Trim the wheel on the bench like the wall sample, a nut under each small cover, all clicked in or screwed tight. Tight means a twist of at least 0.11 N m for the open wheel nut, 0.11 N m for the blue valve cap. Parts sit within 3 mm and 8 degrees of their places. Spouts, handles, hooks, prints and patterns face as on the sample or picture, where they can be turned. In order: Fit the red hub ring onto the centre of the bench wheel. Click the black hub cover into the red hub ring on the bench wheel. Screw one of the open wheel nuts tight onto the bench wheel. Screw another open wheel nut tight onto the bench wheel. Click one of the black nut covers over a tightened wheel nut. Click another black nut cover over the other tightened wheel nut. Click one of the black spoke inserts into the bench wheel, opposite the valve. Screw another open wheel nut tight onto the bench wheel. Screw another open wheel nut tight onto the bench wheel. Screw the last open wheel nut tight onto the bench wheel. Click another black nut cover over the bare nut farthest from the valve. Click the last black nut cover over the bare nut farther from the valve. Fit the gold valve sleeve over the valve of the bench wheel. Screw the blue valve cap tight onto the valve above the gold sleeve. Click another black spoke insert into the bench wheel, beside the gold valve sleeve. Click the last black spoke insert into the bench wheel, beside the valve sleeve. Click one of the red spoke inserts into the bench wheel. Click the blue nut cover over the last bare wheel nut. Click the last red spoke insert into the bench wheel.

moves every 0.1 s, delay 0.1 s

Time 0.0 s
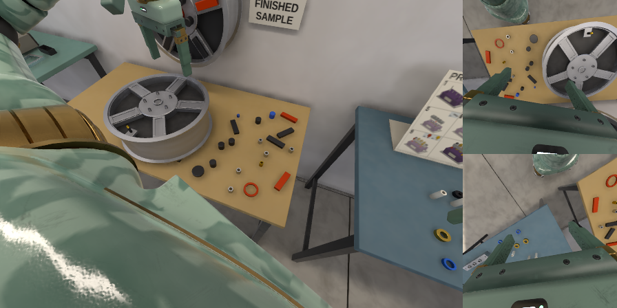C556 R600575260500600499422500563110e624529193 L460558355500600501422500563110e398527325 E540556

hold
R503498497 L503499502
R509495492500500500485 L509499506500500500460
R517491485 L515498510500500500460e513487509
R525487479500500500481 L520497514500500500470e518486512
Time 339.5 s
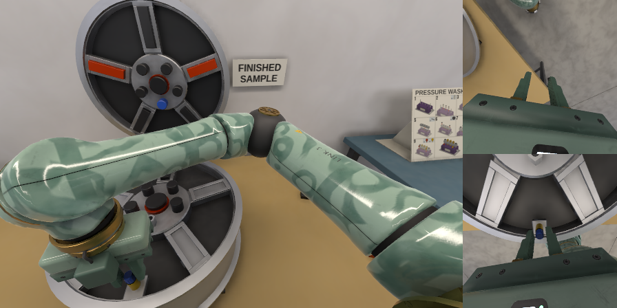C534 R456586281501600500588500548024e513541324 L373567229500600500433500425035e378536160 E468534

R500499499500447500500
R500500500500448500500
R500500500500448500500
R501500500500448500500e498509498
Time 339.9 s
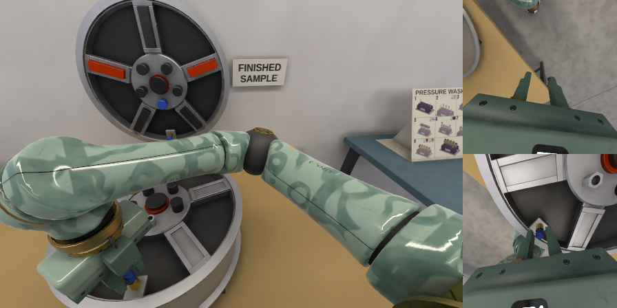C534 R455586281501600500525500597024e511550323 L373567229500600500433500425035e378536160 E468534

R501500499500448500500e499503499
R500499500500448500500e499501499
R500499500500451500500e499501499
R500500499500470500500
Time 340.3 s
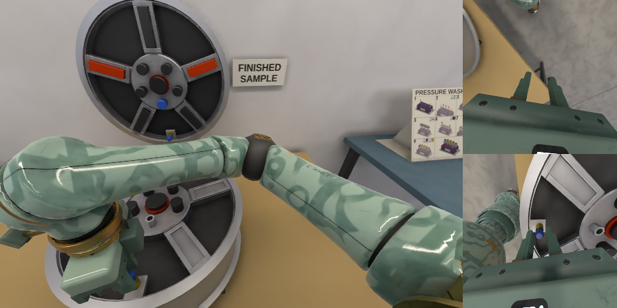C534 R455586281501600500450501586024e511552323 L373567229500600500433500425035e378536160 E468534

R501500499500490500500
hold
R500499500500500500476
hold
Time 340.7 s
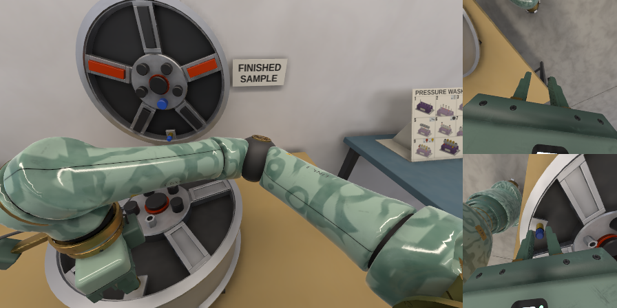C534 R456586281501600500442501581024e510552322 L373567229500600500433500425035e378536160 E468534

hold
hold
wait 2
R500500500500523500500
R500500500500545500500
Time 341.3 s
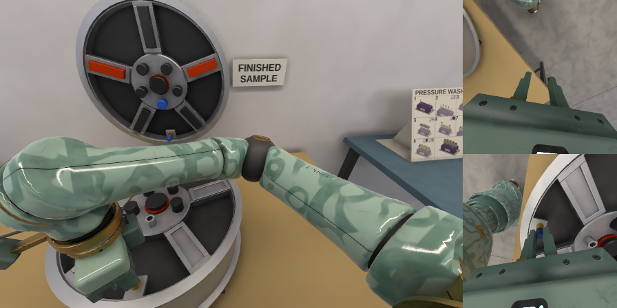C534 R455586281501600499454501589014e511550323 L373567229500600500433500425035e378536160 E468534

R500500500500552500500
R500500500501553500500
R500500500501553499500
R500500500501552499500e502478500
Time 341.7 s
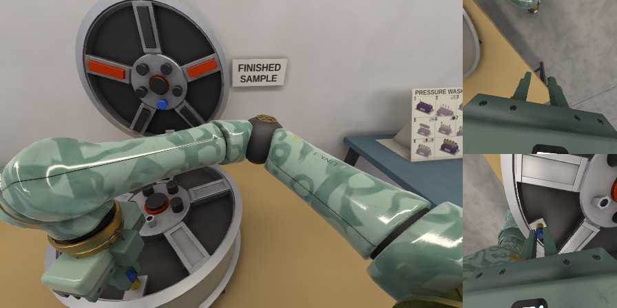C534 R455586281501600499532500595014e512539324 L373567229500600500433500425035e378536160 E468534

R500500500501552500500
R500500500501552500500
R500500500500552500500
R500500500500552500500
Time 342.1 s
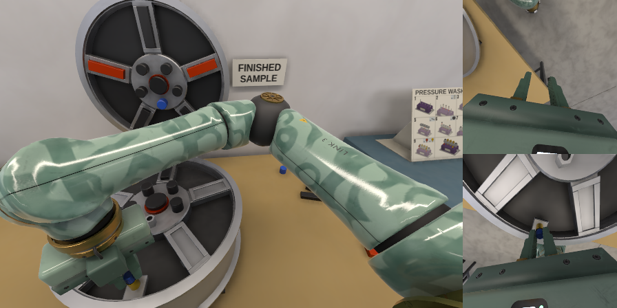C534 R455586281501600499591500542014e514529323 L373567229500600500433500425035e378536160 E468534

R500500500501552500500
R500500500501552500500
R500500500501552500500
R500500500500553500500
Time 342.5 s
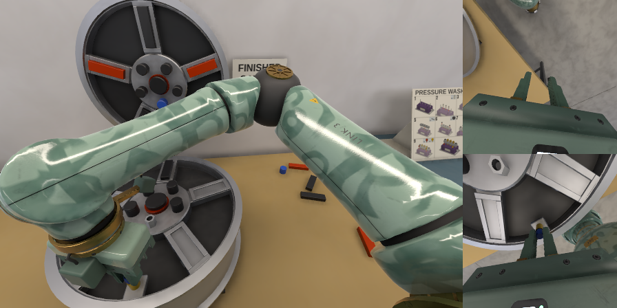C534 R456586281501600499593499464014e515518321 L373567229500600500433500425035e378536160 E468534

R499500500500552500500
R499500500500552500500
R499500500501552499500
R499500500501552499500
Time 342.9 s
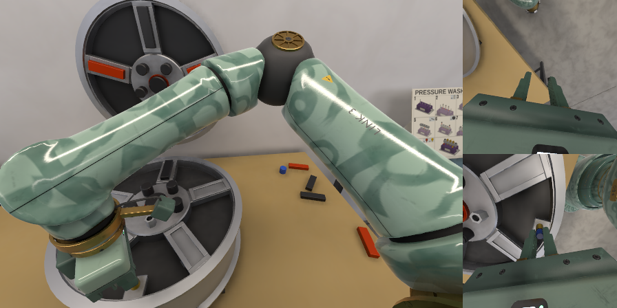C534 R456586281501600499539499408014e514508316 L373567229500600500433500425035e378536160 E468534

R499500500501552500500
R499500500501552501500
R499500500501552501500
R499500501501552500500e498483484
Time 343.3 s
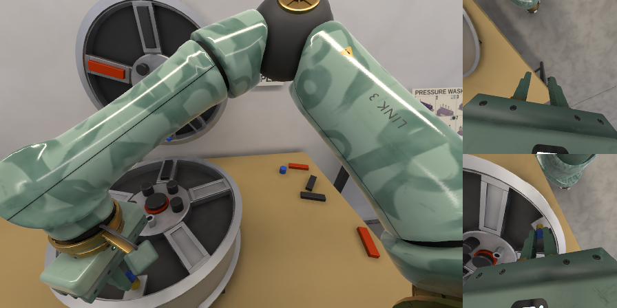C534 R456586281501600499461500408014e514498308 L373567229500600500433500425035e378536160 E468534

R499500501501553500500e499491491
R499500501501552500500e500497497
R499500501501552500500e500499499
R499500501501549500510e499499499
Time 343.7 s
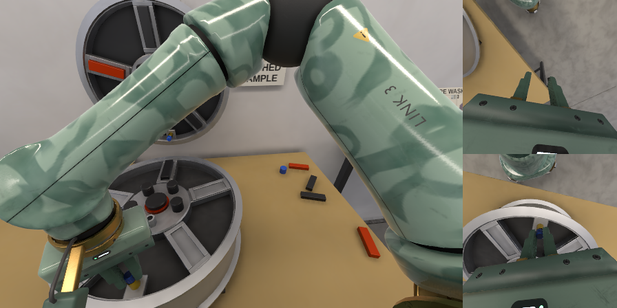C534 R456586281501600499406501465014e514496306 L373567229500600500433500425035e378536160 E468534

R499500501501530500500
hold
R501500499500501500500
hold
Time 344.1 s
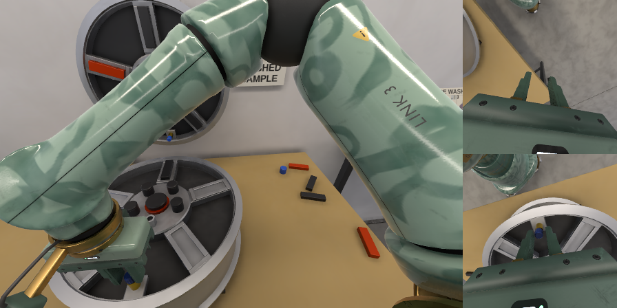C534 R456586281501600499400501492024e514496305 L373567229500600500433500425035e378536160 E468534

hold
hold
R500499500500477500500
R500499499500455500500
R500500500500448500500
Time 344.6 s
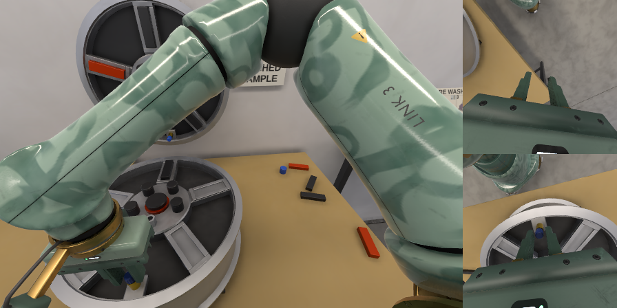C534 R456586281501600499405501468024e514500309 L373567229500600500433500425035e378536160 E468534

R501500500500448500500
R501500500500448500500
R500500500500448500500
R500500500499448500500
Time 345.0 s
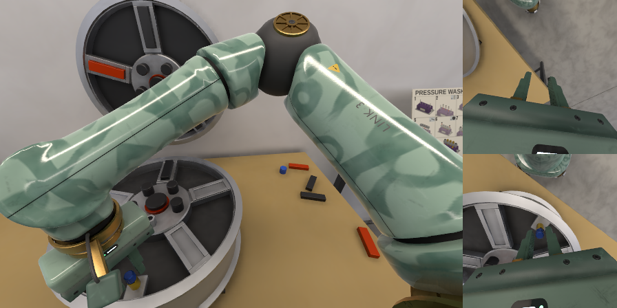C534 R456586281501600500457500410024e515510317 L373567229500600500433500425035e378536160 E468534

R500500499499447500500
R501500499500448500500
R501500500500448500500
R501500500500448500500
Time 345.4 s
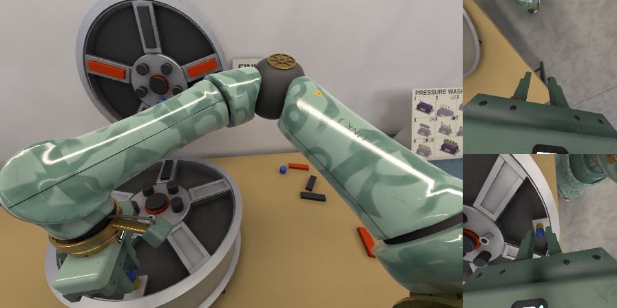C534 R456586281501600499536499407024e515521321 L373567229500600500433500425035e378536160 E468534

R500500500500448500500
R500500499500448500500
R500500499500448500500e497526504
R501500499500448500500
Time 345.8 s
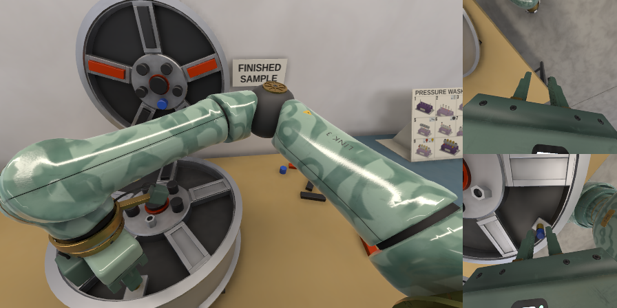C534 R455586281501600499592499461024e514532324 L373567229500600500433500425035e378536160 E468534

R501500500500448500500
R500500500500447500500
R500500499500448500500e496525499
R501500499500448500500
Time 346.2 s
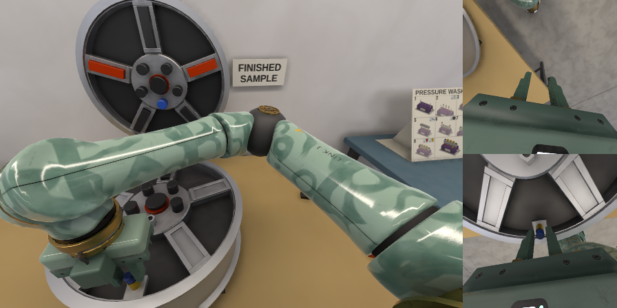C534 R455586281501600499592499540024e512542324 L373567229500600500433500425035e378536160 E468534

R501500500500448500500
R500500500500448500500
R500500499500448500500
R500499499500448500500e498510498
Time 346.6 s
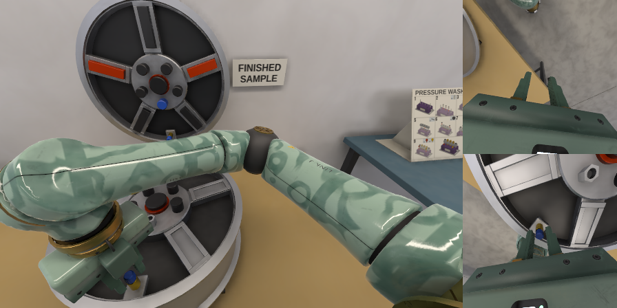C534 R455586281501600500535500594024e511551323 L373567229500600500433500425035e378536160 E468534

R501499500499447500500e500502500
R501500500499447500500e501499501
R500500500500452500500e501499501
R500500500500471500500
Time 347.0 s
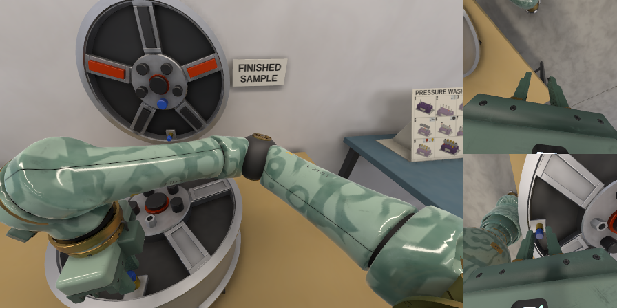C534 R456586281501600499457501590024e511551323 L373567229500600500433500425035e378536160 E468534

R500499499500490500500
hold
R501500500500500500476
R501500500
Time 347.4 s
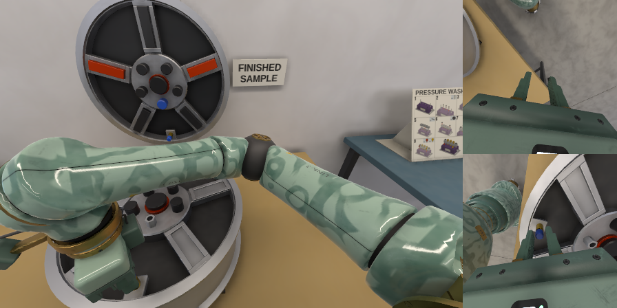C534 R455586281501600500442501582024e511551322 L373567229500600500433500425035e378536160 E468534

hold
hold
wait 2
R500499500500523500500
R500499500500545500500
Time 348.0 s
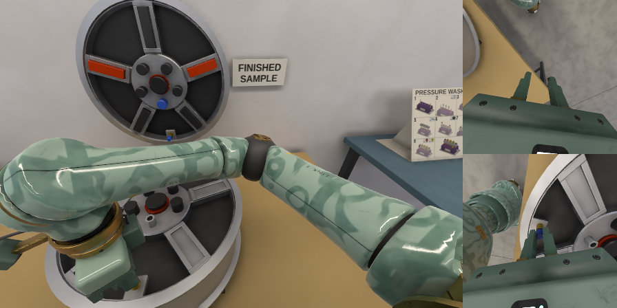C534 R456586281501600499446501584014e511550323 L373567229500600500433500425035e378536160 E468534

R500499500501552500500
R500499500501553500500
R500499500501552500500
R500499500501552500500e503478500
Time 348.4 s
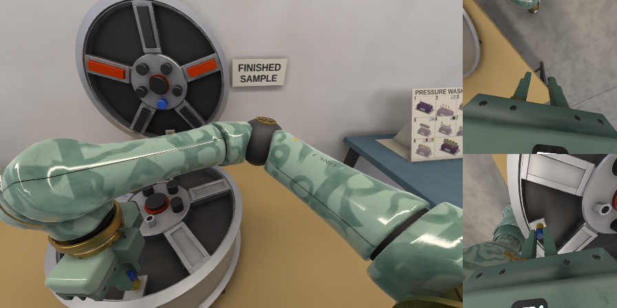C534 R455586281501600499522501597014e513539324 L373567229500600500433500425035e378536160 E468534

R500499500501552500500
R500499500501552500500
R500499500501553500500
R500500500501553500500
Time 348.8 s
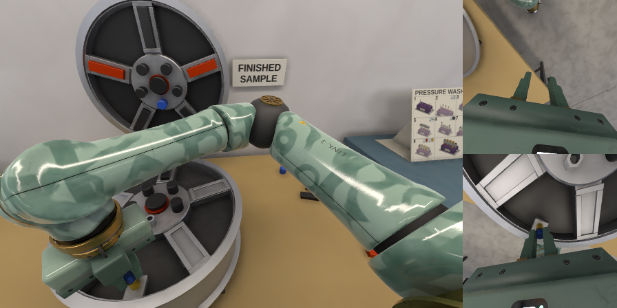C534 R455587281501600499586500551014e514529323 L373567229500600500433500425035e378536160 E468534

R500500500500552500500
R500500500500552500500
R500500500500552499500
R500500500500552499500
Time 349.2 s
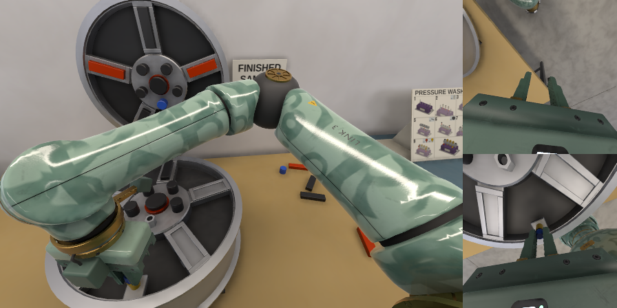C534 R456587281500600499596499473014e515518321 L373567229500600500433500425035e378536160 E468534

R500500500501552500500
R500500500501552500500
R499500500501552500500
R499500500500552500500
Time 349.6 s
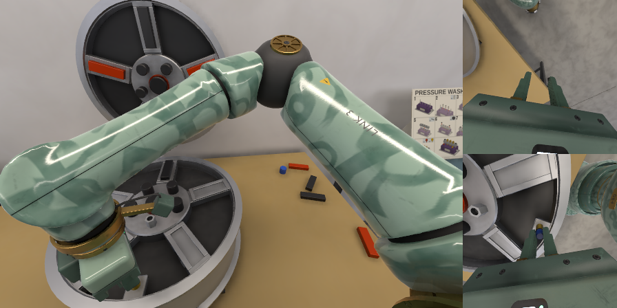C534 R456587281501600499548499412014e514508315 L373567229500600500433500425035e378536160 E468534

R499500500500552500500
R499500500500552500500
R499500500501552500500
R499500501501553500500
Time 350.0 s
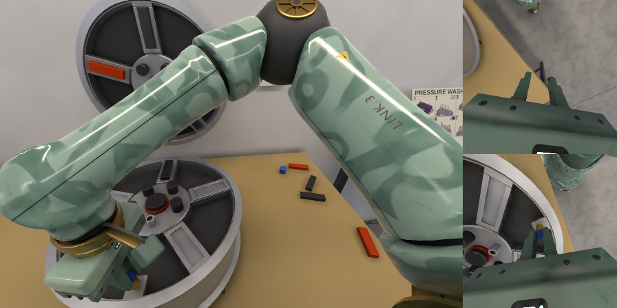C534 R456587281501600499470499405014e514498308 L373567229500600500433500425035e378536160 E468534

R499500501501552500500e498490489
R499500501501552500500e499499498
R499500501500552500500e500502502
R499500501500549500510e500503503
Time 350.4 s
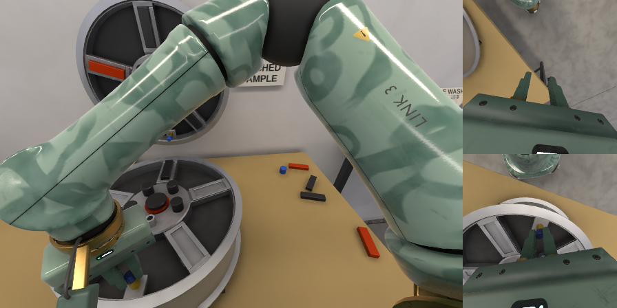C534 R456587281501600499410501456014e513496305 L373567229500600500433500425035e378536160 E468534

R499500501500530500500e500503503
R500500500500510500500
hold
hold
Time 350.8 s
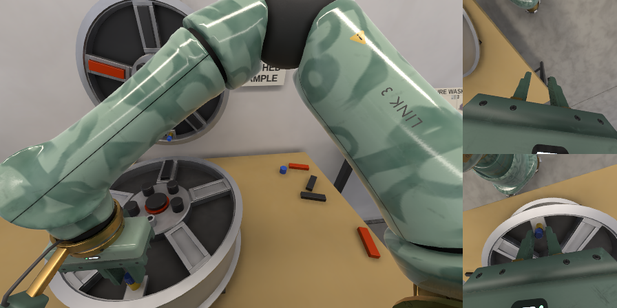C534 R456587281501600499400501492024e514496306 L373567229500600500433500425035e378536160 E468534

hold
hold
R501499499500477500500
R501499499500455500500
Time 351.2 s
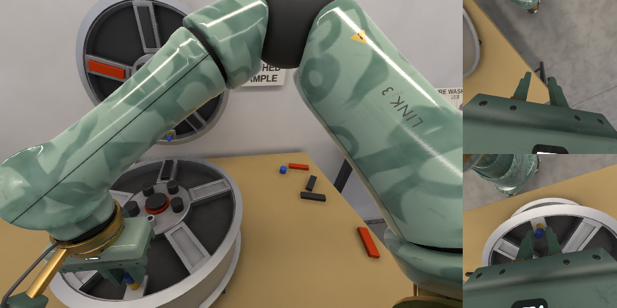C534 R456587281501600499403501477024e514498308 L373567229500600500433500425035e378536160 E468534

R500500500500448500500
R500500500500448500500
R500500500500448500500
R501500500500448500500
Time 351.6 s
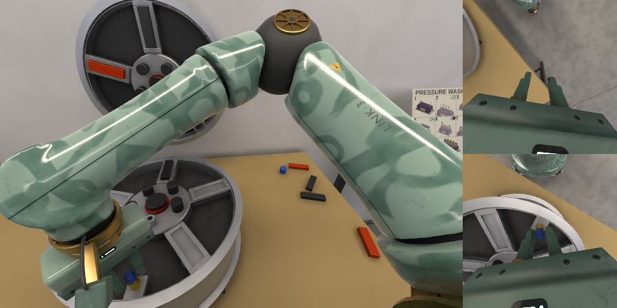C534 R456587281501600500449500414024e515508316 L373567229500600500433500425035e378536160 E468534

R501500500500448500500
R500500499500448500500
R500500499500447500500
R501500499500448499500
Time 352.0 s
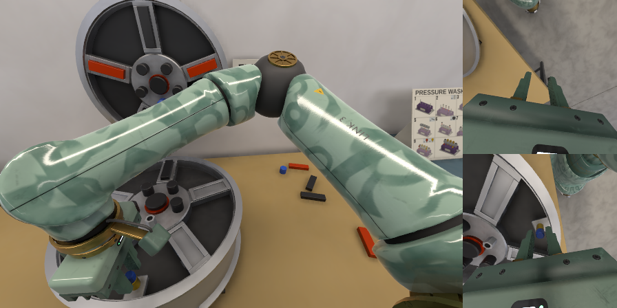C534 R455587281501600500526499404024e515519321 L373567229500600500433500425035e378536160 E468534

R501500500500448499500
R500500500500448500500
R500500500500448500500e497527505
R501500499500448500500
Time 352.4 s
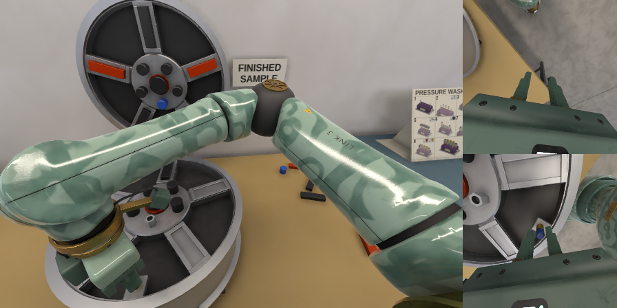C534 R456587281501600500588499452024e514530323 L373567229500600500433500425035e378536160 E468534

R500500499499448500500
R500500500500448500500
R501500500500448500500
R501500499500448500500e497524499
